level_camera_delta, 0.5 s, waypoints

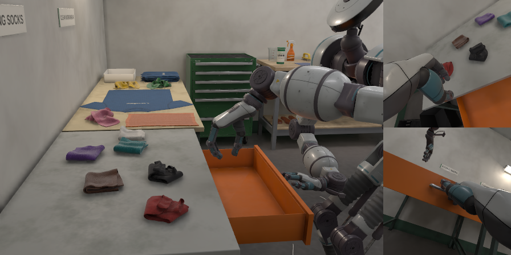R 411 747 1392, -79 56 -25, -58 -81 2, 0, tips 83 117 98, 34 108 132, 7 106 138. L 116 422 1087, 1 100 0, 98 -1 20, 34, tips 21 -31 153, 30 -85 154, 6 -85 155. Base. Camera 1394, 0 30 95, 100 -1 0

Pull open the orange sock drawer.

R502498500500500501500i498483493m500499500 L503497501500500501501t500500500i500500500m500500500 B499500500
